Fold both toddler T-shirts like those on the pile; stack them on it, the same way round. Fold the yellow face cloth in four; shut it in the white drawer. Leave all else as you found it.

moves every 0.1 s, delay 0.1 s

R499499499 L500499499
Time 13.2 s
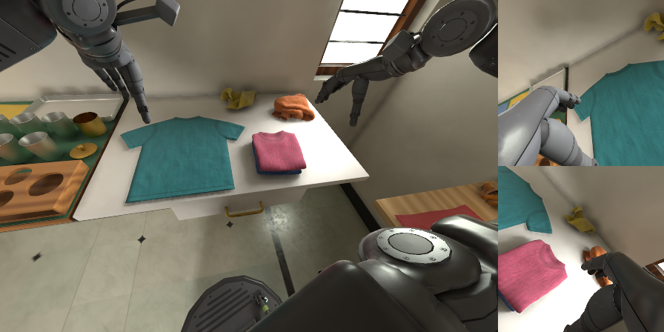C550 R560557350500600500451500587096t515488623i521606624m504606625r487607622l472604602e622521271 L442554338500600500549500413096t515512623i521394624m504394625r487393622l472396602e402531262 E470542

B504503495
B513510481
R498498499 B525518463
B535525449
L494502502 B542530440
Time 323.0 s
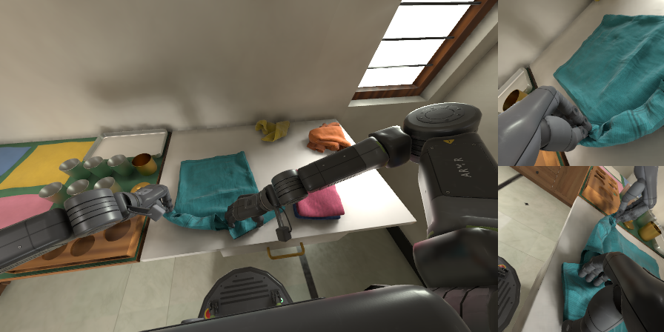C550 R497634301500600498400500503070t515504624i521589626m504590625r487590622l472591608e591553315 L434624307505600497484498401000t512454623i522451625m502447628r488453622l472451609e364570237 E492548

L493499484500518498500
L492501484499518498500
Rm499500500 L492503483499518498500
L492506482500518498500
Rm499499500 L492509481500518498500
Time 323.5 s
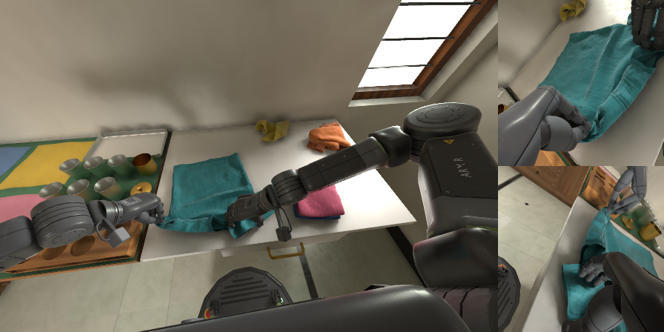C550 R497634301500600498400500503071t515504624i521589626m504590625r487590622l472591608e591553315 L430625299507600495454498411000t512454623i522451625m502447628r488453622l472451609e361560225 E492548

L492511480500518498500
L493511482500516499500
Rm500498500 L494509486500513499500
L497506491500509499500
Rm501498500 L499502496
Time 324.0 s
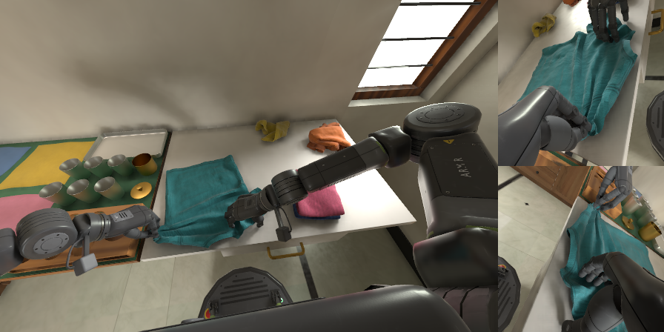C550 R497634301500600498400500503070t515504624i521589626m503590625r487590622l472591608e591553315 L427630291508599493434500425000t512453623i522451625m502447628r488453622l472451609e361555220 E492548

hold
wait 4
Rm500498501 L501500501
hold
hold
hold
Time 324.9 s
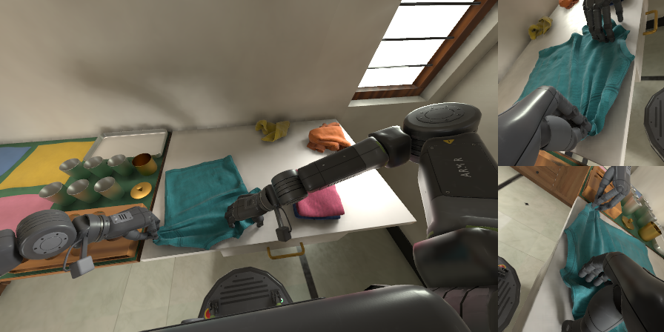C550 R497634301500600498400500503070t515504624i521589626m504589626r487590622l472591608e591553315 L427630291508599493433500426000t512453623i522451625m502447628r488453622l472451609e361555220 E492548

Rm500498500 Lt509463476
Lt507476486i498514493m502510493r499493501l499494501
Rm499498499 Lt504504499i499491501m501492498r499484501l498484501
Lt504525502i501479501m501483498r500475500l499477501
Lt505530502i501476500m502481497r500481500l501478499
Lt503527502i502479499m502484498r501491499
Lt500511500i501491499m501493499r501494499
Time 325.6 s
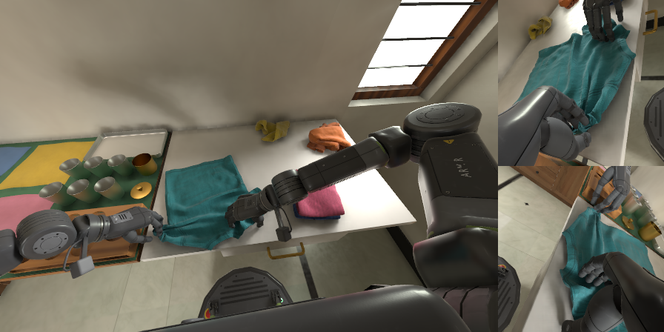C550 R497634301500600498400500503070t515504624i521589626m503588625r487590622l472591608e591553315 L427630291508599493433500426031t515476624i520430626m504429626r487429623l471427610e361555220 E492548

Lt500502500i501498500
Rm501500500
Lt500499500r500499500
Lm500501500
hold
Rm500501501
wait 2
Rm500501500 L501499500
hold
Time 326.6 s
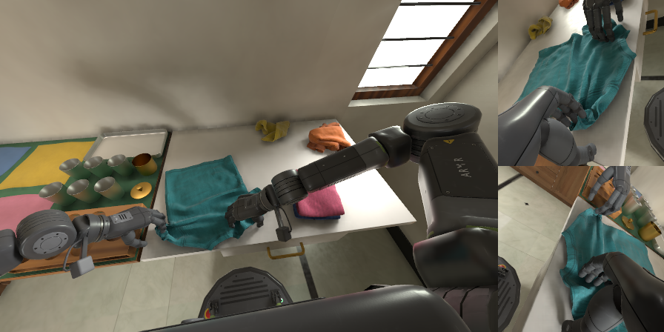C550 R497634301500600498400500503070t515504624i521589626m504589625r487590622l472591608e591553315 L427630291508599493433500426040t515481624i521426626m504426625r488425622l472423609e361555220 E492548

hold
R501490501t500505500i500495500m500494500r500494500l500495501 L501490500
R502479501t500511500i500489500m500489500r500489500l500489501 L502480501
R502469503t500511500i500489500m500488500r500488500l500488500 L502472502500499501500
R501468504t501500500i500498500m500500499r500495500l500495500 L502471504500497501500
R499472512500501501500t501511499i500495499m500497499r500495500l500496500 L501476511501493502500
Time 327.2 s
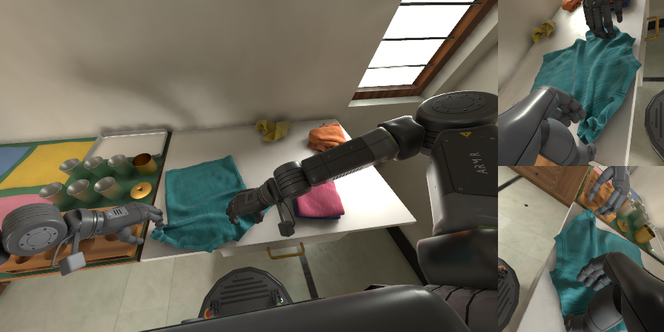C550 R497624302500600498400500503050t515514625i521579626m504579625r487579622l472579609e592544314 L427621291507599493434500424040t515481624i521426626m504426625r488425622l472423609e362552218 E492548

R496479520t500500499i500497500m500497500r500498500l500499500e498475497 L499483519502489502500
R494484532501501501500t500504500i500495500m500496501r500497500e491478500 L498488529502487503500
R491487540501501501500t500505500i500497500m500499500r500499500 L497490536501486503500
R489489547501501501500t501522496i500489498m500496499 L496492542501486503500
R488491551501501501500t500503500i500498500m500498500 L496494545502486503500
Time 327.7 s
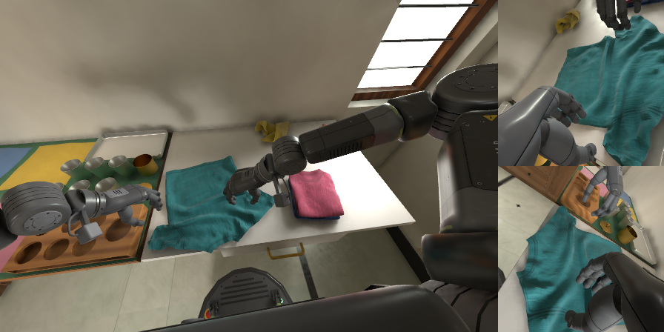C550 R493617318498600499400498505037t516523624i521573625m504576625r487576622l472578609e589536314 L425616306504600497452499412040t515481624i521426626m504426625r488425622l472423609e362560227 E492548

R488493551501501501500t499495500i500502500m500499500 L496495545502486503500
R489495549500501502500t499488502i500506501 L496495544502486503500e506519536
R490498545500501502500 L497498540501487503500e507515535
R490500542501501502500 L497500536501487502500
R489501540e483515508 L497502534500488501500
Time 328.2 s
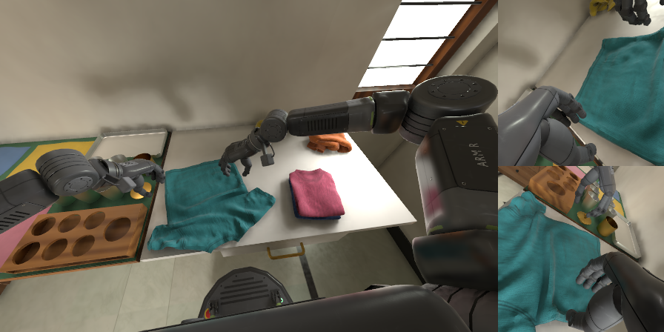C550 R487614342496600500400496507042t515519624i521575625m504575625r487576622l472578609e583543318 L423614327501600499474499403040t515481624i521426626m504426625r488425622l472423609e365568244 E492548

R489505539501502501500e480514508 L497505533500488501500
R488508539e477517508 L497509533499488501500
R488510539501502501500e474519508 L497511533499488501500
R488512538e472523507 L497513533499488501500
R489513537501501502500e471523506 L498514531500489501500
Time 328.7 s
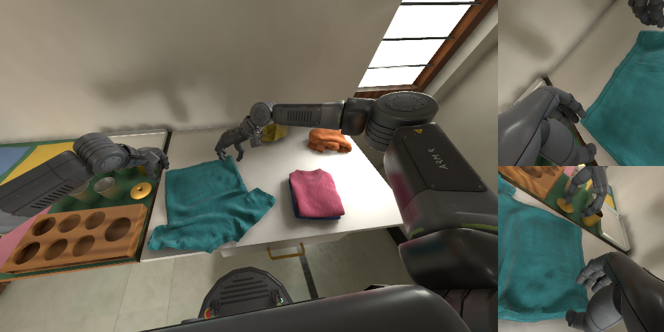C550 R480618362495600500401495509042t515518624i521575625m504575625r487576622l472578609e571553322 L421619344500600497495497400040t515481624i521426626m504426625r488425622l472423609e371575258 E492548

R490513531 L499513525500491500500
R493510523501501501500 L499510518500493500500
R497505511 L499505509
R500501503
hold
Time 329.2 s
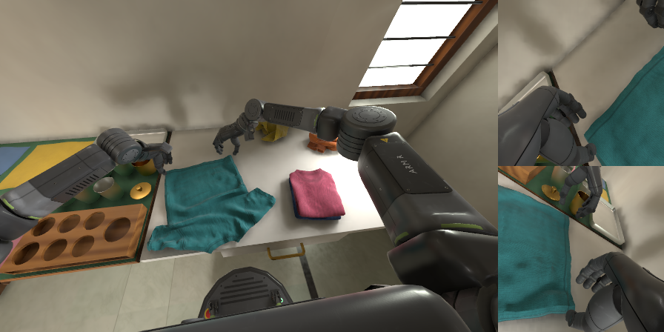C550 R477623371493600501401493510042t515518624i521575625m504575625r487576622l472578609e562559322 L420624352500600496505496400040t515481624i521426626m504426625r488425622l472423609e376578264 E492548

hold
hold
hold
R501503499500499500500 L501502501500498500500
R501506497500498500500 L501505502500497500500
R501512496500497500500 L501510503500496500500
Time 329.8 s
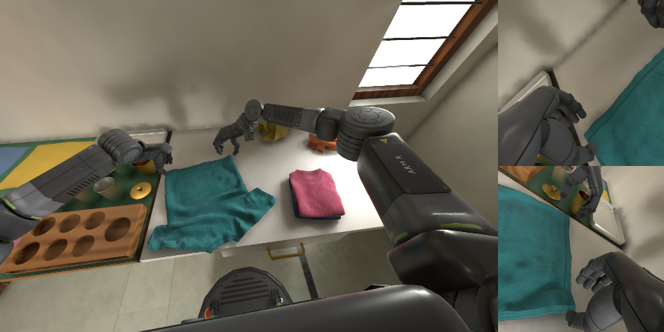C550 R477624371493600501401493509042t515518624i521575625m504575625r487576622l472578609e562560323 L420625353501600496507496400040t515481624i521426626m504426625r488425622l472423609e376579265 E492548

R502515497500496501500 L500513504500495501500
R502518497500496501500 L501516503500495501500
R501517498500497500500 L501516501500496500500
R501514498 L501514500
R500510498 L501510499
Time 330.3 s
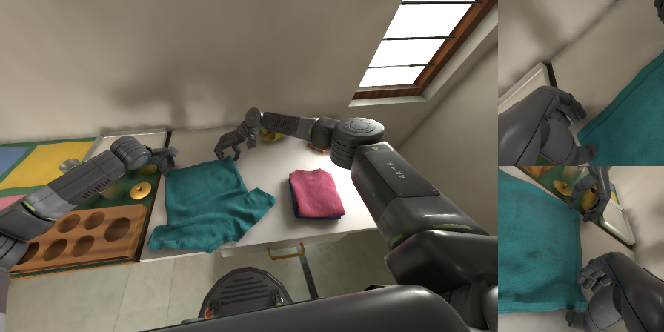C550 R477633370493600500400493503042t515518624i521575625m504575625r487576622l472578609e560566322 L420633354501600496514496401040t515481624i521426626m504426625r488425622l472423609e378582265 E492548

R501505499 L501505499
hold
hold
hold
R499502500t500506500i500495500m500496500r500495500l500495500 L501501497t500495500i500505500m500505500r500505500l500505500
R497502500 L502501495i500505500
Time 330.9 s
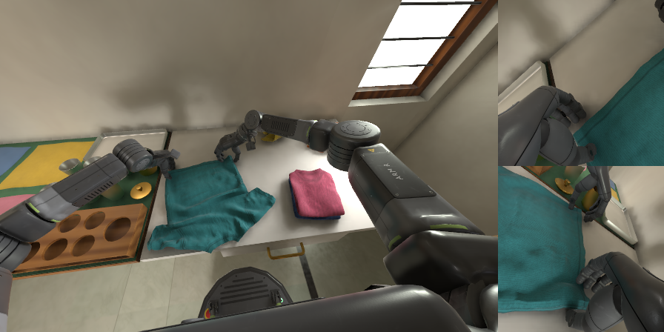C550 R477634371494600500400494504042t515518624i521575625m504575625r487576622l472578609e559567322 L419634355501600497514497401040t515481624i521426625m504426625r488425622l472423609e378583266 E492548

R497502499t500506500i500495500m500496500r500495500l500495500 L502501494m500505500r500505500l500505500
R497502499t500506500i500495500m500496500r500495500l500495500 L501501495t500496500i500506500m500505500r500505500l501505500
R497502499i500495500m500496500r500495500l500495500 L501501496i500506500m500505500r500505500l501505500
R497502498t500506500i500495500m500496500r500495500l500495500 L501501496t500497500i500506500m500505500r500505500l500505500
R497502498t500506499i500495500m500496500r500495500l500495500 L501501495t500496500i500507499m500505500r500505500l500505500
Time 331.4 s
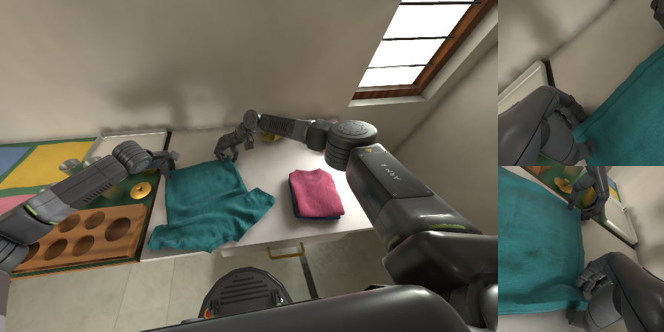C550 R475634371494600500400494504032t515521625i521567625m504568625r487567622l472570609e557567322 L420634353501600497514497401027t515475624i521432626m504434625r488434622l473432609e378583265 E492548

R497502498t500507499i500495500m500496500r500495500l500495500 L501501495i500507499m500505500r500505500l500505500
R497502499t500507499i500495500m500496500r500495500l501494500 L500501495t500496500i500506500m500505500r500505500l500505500
R498502499i500495500m500496500r500495500l501494500 L500500496t500496500i500504500m500505500r500505500l500505500
R498501499t500505500i500495500m500496500r500495500l500494500 L501500496i500504500m500505500r500505500l500505500
R498501499i500495500m500496500r500495500l500495500 L501500495t500496500i500506500m500505500r500505500l500505500
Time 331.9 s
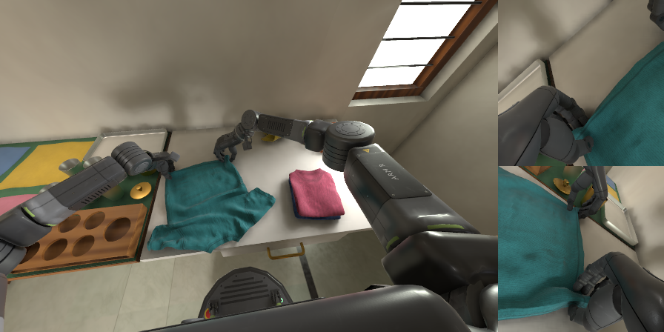C550 R474634371494600500400494503020t515527624i521560626m504563625r487560622l473561609e556568322 L420634352501600497514497401014t515469624i521439626m504442625r488441622l472439609e377583264 E492548

R498501499t500505500i500494500m500496500r500495500l500495500 L501500495t500496500m500505500r500505500l500505500
R498501499t500505500i500494500m500496500r500495500l500494500 L501500496t500496500i500506500m500505500r500505500l500505500
Rt500506500i500494499m500496500r500494500l500494500 Lt499496501i500507500m500505500r500505500l500506500
Rt500506500i500493499m500496500r500494500l500494500 Lt499496500i500507499m500506499r500505500l500506500
Rt500506500i500494499m500496500r500494500l500495500 Lt499495500i500507499m500506500r500505500
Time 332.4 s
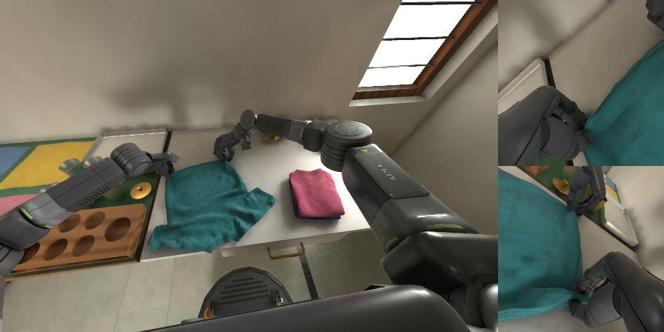C550 R473634371493600500400493504007t515532625i521552625m504557625r487552622l472553609e555568322 L420634350501600497514497401002t515465625i521446626m504448626r488449622l472447609e377583263 E492548

Rt500507500m500495500 Lt500493499i500506498m500505499
Rt500508499m500495500 Lt500489497i499507498m500503498
Rt500509499m500495500 Lt503471488i498516493m501508495
R500502499m500495500 Lt505457476i497523488m501513492
Rt501513497i499494498m500498499e499498500 Lt506453473i497527486m501515492
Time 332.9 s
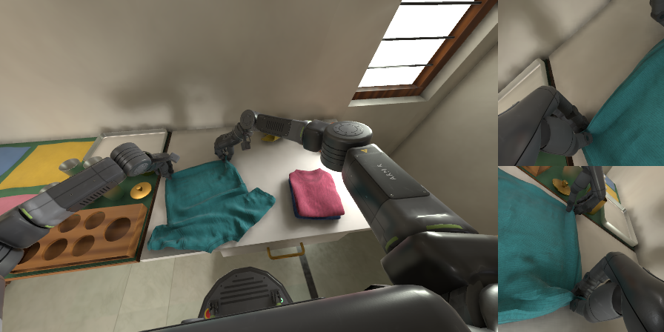C550 R473633371493600500400493504000t514535626i521549625m504551626r487547622l472549609e555568322 L420634351501600497514496401000t515463625i521449626m505450626r488453622l472451609e377583263 E492548

Rt504530488i498486494m500493496
Rt506544476i497478488m501488493 Lt506456474
Rt508548471i496475486m501487492 Lt506456473
Rt508546472 Lm501513492
R505501499i496475486 L504500499i496528485
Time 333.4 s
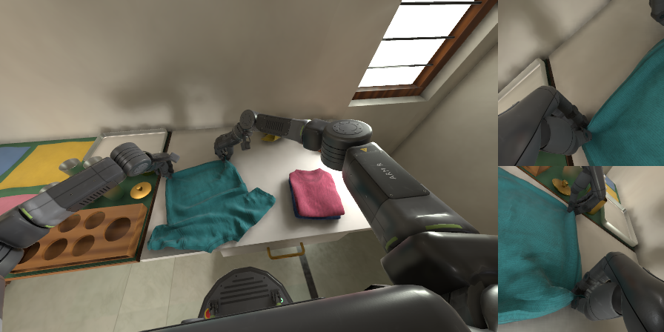C550 R472634371493600500400493504000t513538625i522549625m504551626r487547622l472549609e555567322 L420634351501600496514496401000t516461625i521448626m504452626r488453622l472451609e377583263 E492548

R511500498500501500500t508545473 L509500500500501500500
R519499498500502500500m501486493 L516499502501503500500
R526498500500504500500 L521498503501504501500
R528497501500505500500 L523497505501505501500e508500512
R527496501500504500500 L523496507501505500500
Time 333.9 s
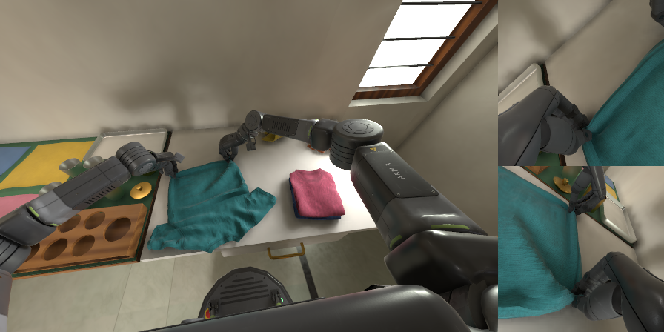C550 R480633371493600500400493507000t513539625i522549625m503551626r487547622l472549609e564566322 L426633352500600497510497401000t516461625i522448626m505452626r488453622l472451609e380584267 E492548

R525496501500504500500 L521496509502505500500
R523497501500504500500 L520497509502505500500
R521497501500505500500e517495497 L518497510501505500500
R520498502500505500500e515494497 L516498511501505500500
R519498505500505500500e513496497 L515498514501505500500
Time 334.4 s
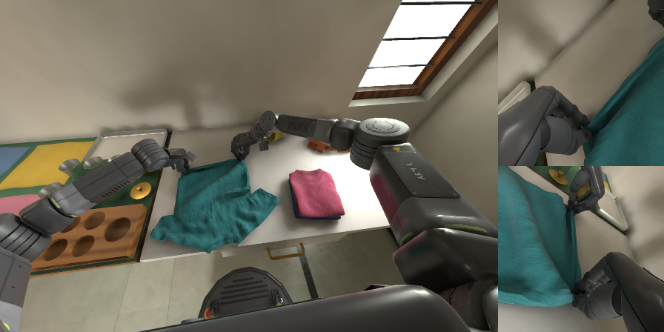C550 R491633372493600501401493515000t513540624i522549625m502551626r487547622l472549609e574563320 L436633357500600499501499400000t516461625i522448626m505452626r488453622l472451609e385585273 E492548

R519499507500505500500e510499498 L514499518501505500500
R515499509500505500500e506500498 L512499522500506500500
R511499511500505500500e502500499 L508499524500505500500
R506500514500505500500e495503501 L503499523500504500500
R502500517500504500500e488504503 L499500522501503500500
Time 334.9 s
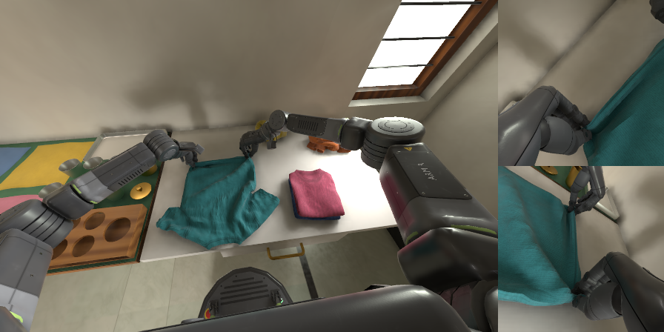C550 R498633376493600502403493523000t513540624i522549625m502551626r487547622l472549609e576563319 L441633367500600499492499400000t516460625i522448626m505453625r488453622l472451609e391584281 E492548

R499500516500503500500 L498499520
R498500514500502500500 L498500516
R499500509 L498499510
hold
L500499500
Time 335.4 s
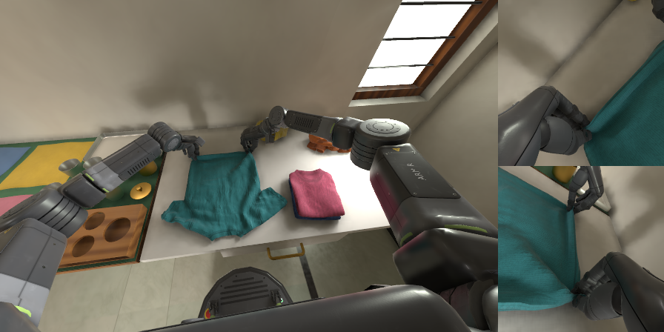C550 R498633383493600501404493527000t513540624i522549625m502551626r487547622l472549609e571565320 L440633375500600500490500400000t516460624i522448626m505453625r488453622l472451609e395584284 E492548

hold
hold
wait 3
L499499498
hold
hold
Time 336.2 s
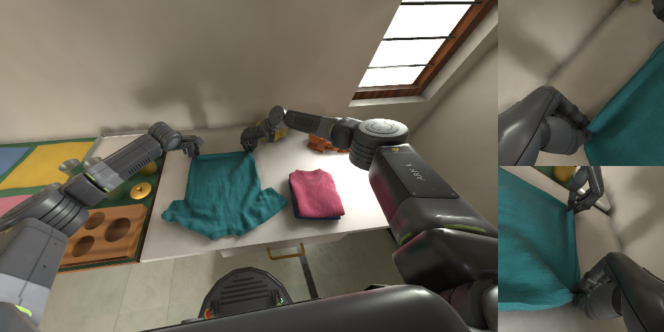C550 R498633383493600502404493527000t513540624i522549625m502551626r487547622l472549609e571565320 L440633375500600500490500400000t516460624i522448626m505453625r488453622l472451609e395584284 E492548

L501499499500501500500
hold
Lt505458475i496528486m501512493
Lt502472486i497515493m500502497r499492501l498493501
Lt500501498i499492500m499485500r499479502l498483501
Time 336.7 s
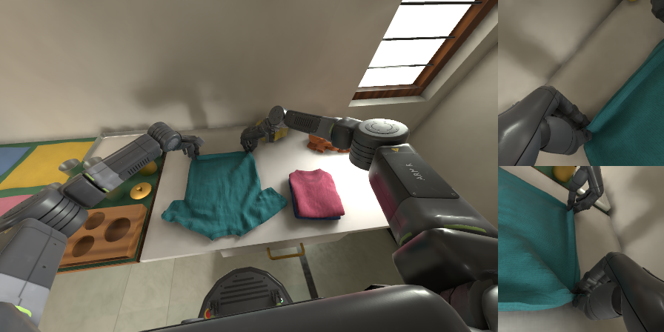C550 R498633383493600502404493527000t513540624i522549625m502551626r487547622l472549609e571565320 L440633375500600500490500401000t516460624i522448626m504453625r488453622l472451609e395584284 E492548

Lt500520500i500480499m500475501r499478500l500475500
Lt500525500i502480499m501478500r500480499l501481499
Lt499523501i501482499m501484500r501489498l502490499
Lt499509500i500493499l502495499
Lt500501501i500499500
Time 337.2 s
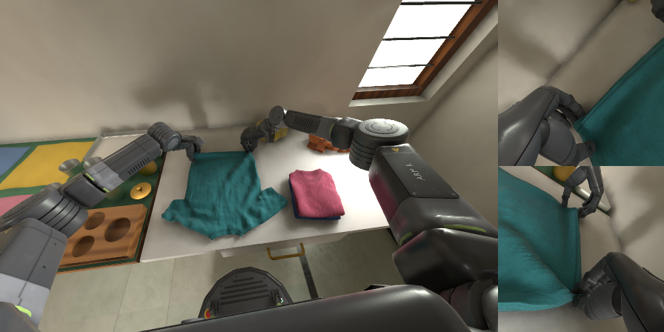C550 R498633383493600502404493527000t513540624i522549625m502551626r487547622l472549609e571565320 L440633375500600500489500401040t515482624i521425625m504427625r487426622l472426609e395584284 E492548

hold
Lm499500500l500499500
Lt500499500
hold
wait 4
L500490499
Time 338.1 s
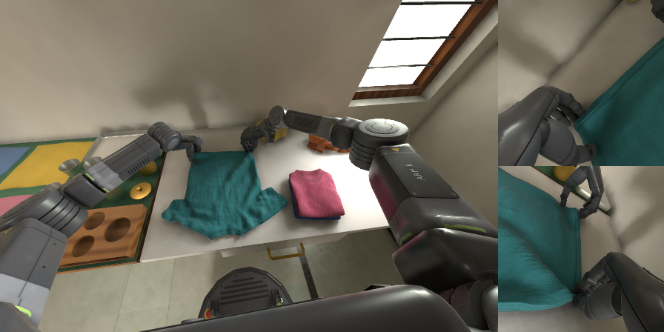C550 R498633383493600502404493527000t513540624i522549625m502551626r487547622l472549609e571565320 L440633375500600500490500401040t515481625i521426626m504425625r488425621l473423609e395584284 E492548

L500480499500501500500
L500472498500503500500
L502471496500505500500
L505475495500507500500
L509483492500509500500
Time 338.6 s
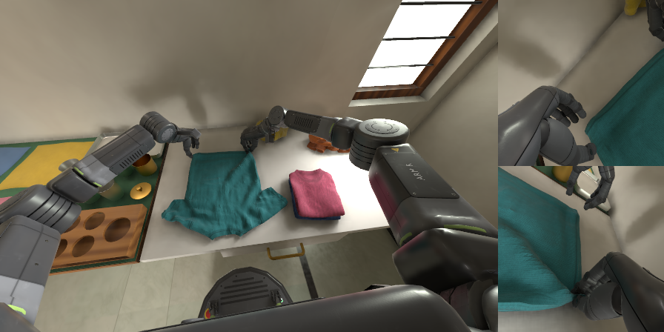C550 R498633383493600502404493527000t513540624i522549625m502551626r487547622l472549609e571565320 L441622374500600500483500401040t515481625i521426626m504425625r488425621l473423609e393579284 E492548

L515487488500510500500
L522488484500510500500
L528490481500510500500e500496502
L533491478500511500500
L537492476500511500500
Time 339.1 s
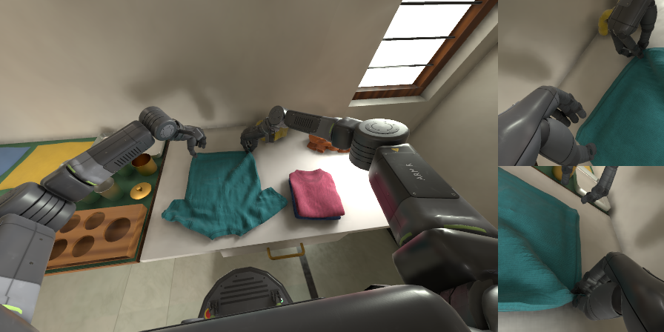C550 R498633383493600502404493527000t513540624i522549625m502551626r487547622l472549609e571565320 L452617366500600500466500406040t515481625i521426626m504425625r488425621l473423609e392578284 E492548

L540492475500511500500
L541494474499511500500
L542495474499511500500
L541496474500510500500
L540497475500510500500
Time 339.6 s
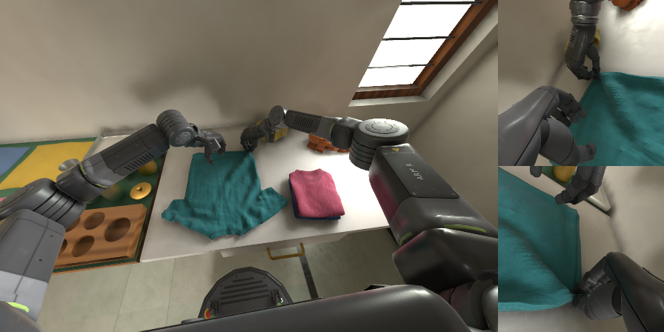C550 R498633383493600502404493527000t513540624i522549625m502551626r487547622l472549609e571565320 L472614354500600500449500414040t515481625i521426626m504425625r488425621l473423609e397579288 E492548

L538497476500511500500
L536498478500511500500
L536499478500510500500e516500510
L538501477499510500500
L540502477499510500500
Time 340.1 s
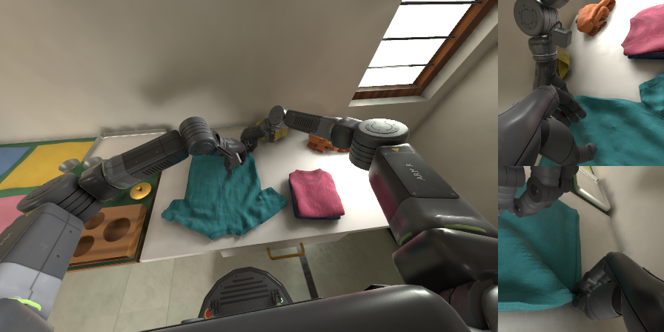C550 R498633383493600502404493527000t513540624i522549625m502551626r487547622l472549609e571565320 L491614343499600500435499424040t515481625i521426626m504425625r488425621l473423609e405580293 E492548

L540504477499510500500
L541504476500510500500
L542506475500511501500
L540507476500511501500
L537509478499510500500
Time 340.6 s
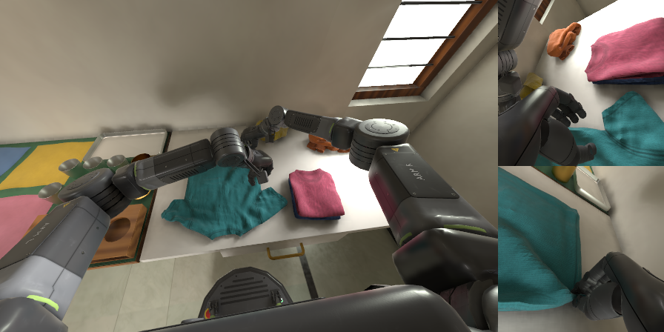C550 R498633383493600502404493527000t513540624i522549625m502551626r487547622l472549609e571565320 L512617332498600499422498438040t515481625i521426626m504425625r488425621l473423609e419583298 E492548

L533511481499510500500
L529511483500510500500
L523512487500510500500
L516514490500509500500
L509520494500507500500e506506499
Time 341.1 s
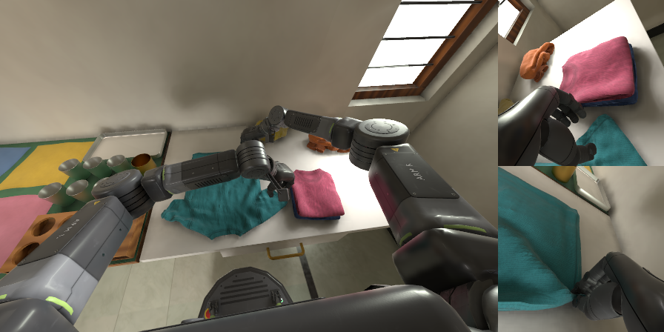C550 R498633383493600502404493527000t513540624i522549625m502551626r487547622l472549609e571565320 L525624324497600499413497452040t515481625i521426626m504425625r488425621l473423609e429586299 E492548

L503525496500505500500
L500524498
L499520499
L499511499
hold
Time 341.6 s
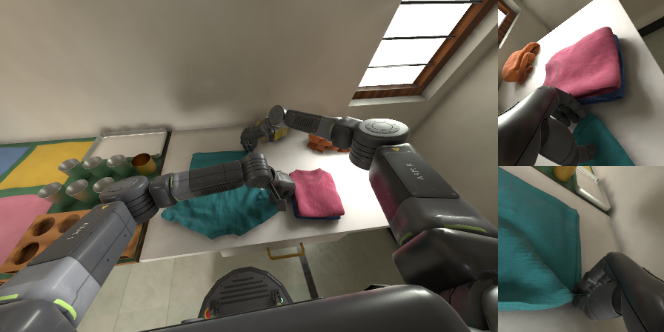C550 R498633383493600502404493527000t513540624i522549625m502551626r487547622l472549609e571565320 L526634324497600499410497456040t515481625i521426625m504425625r488425621l473423609e430590297 E492548

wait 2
L497501498t500494500i500505500m500505500r500505500l500505500
L496501497
L495501497l500505500
L495501497t500495500i500506500m500505500r500505500l500505500
L495501497t500495500i500505500m500505500l500505500
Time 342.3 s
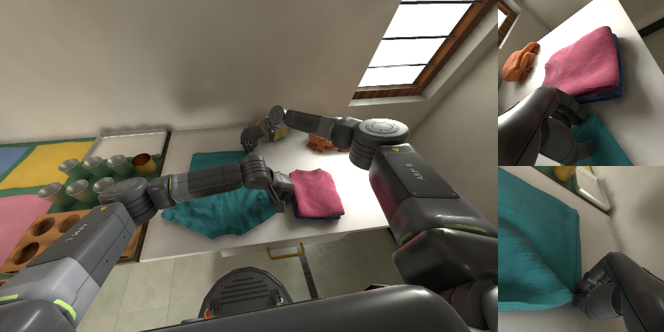C550 R498633383493600502404493527000t513540624i522549625m502551626r487547622l472549609e571565320 L526634323497600499410497456031t515476625i521429625m504430625r488430621l472428609e428590297 E492548

L495501498t500495500i500506500m500505500r500504500l500505500
L495501498t500495500i500506500m500505500r500505500l500505500
L496501498t500495500i500506500m500505500l500505500
L496501497t500495500i500507500m500505500r500505500l500505500
L496501497t500494500i500507500m500505500r500505500l500505500
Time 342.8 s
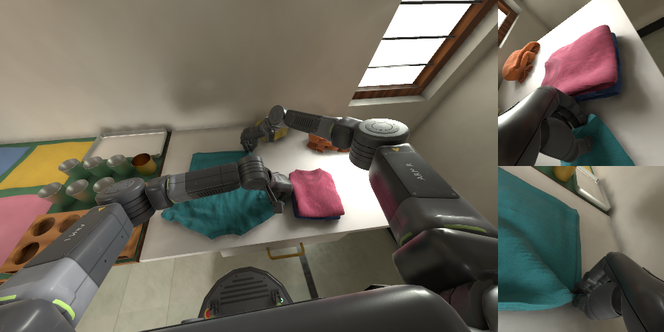C550 R498633383493600502404493527000t513540624i522549625m502551626r487547622l472549609e571565320 L524634323497600499410497456017t515469625i521437626m504438625r488437621l472436609e427590296 E492548

L496501497t500494499i500507499m500505500l500505500
L496501498t500494499i500508499m500505500r500505500l500505500
L496501498t500494500i500507500m500505500r500505500l500505500
L496500498m500505500r500505500l500505500
Lt500495500i500507499m500506500r500505500l500505500
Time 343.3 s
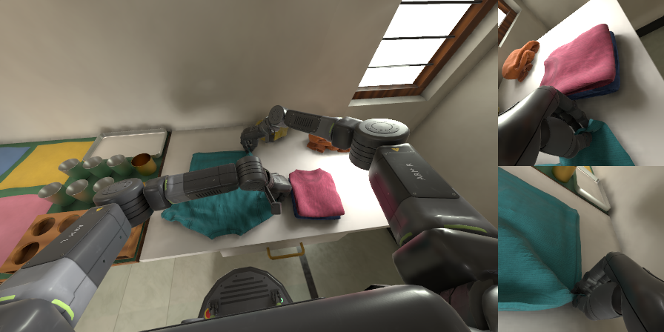C550 R498633383493600502404493527000t513540624i522549625m502551626r487547622l472549609e571565320 L523634322497600499410497456003t515463625i521445627m504445626r488444622l472444609e426590296 E492548

Lt500492499i500508497m501506499r500505500l501505500
Li500506498m501507499r500505500l501505500
Lt501488496i499509497m501504498r500505500
Lt503471487i497518493m501508495
Lt506457475i496527487m501513492
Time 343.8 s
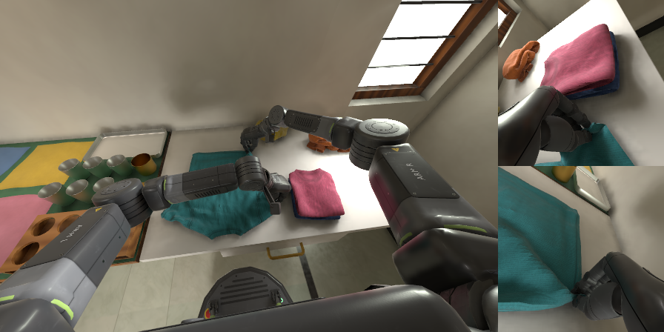C550 R498633383493600502404493527000t513540624i522549625m502551626r487547622l472549609e571565320 L523634322497600499410497456000t515462626i522447626m504448627r488452622l473451609e426590296 E492548

Lt506454472i494528486m501514492
Li491525487
Li494527486m501514492
Lt508455473
Li495528485
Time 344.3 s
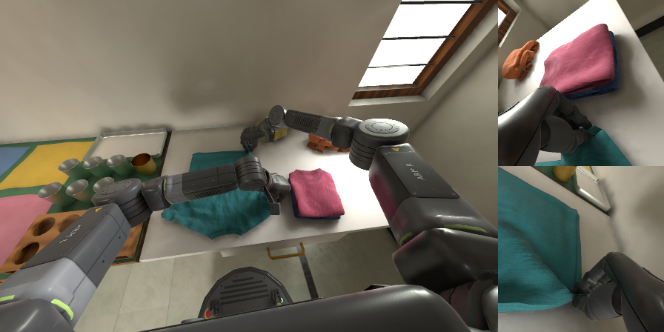C550 R498633383493600502404493527000t513540624i522549625m502551626r487547622l472549609e571565320 L523634322497600499410497456000t513459625i522448626m502449626r488453622l473451609e426590296 E492548

hold
R499498499 L498498499
R499495499 L497493499500501500500
R498492499 L495485499
R498490499501500501500 L493478498500501501500
R496490499501499501500 L490476498500501501500
R496490499 L489476497499502500500
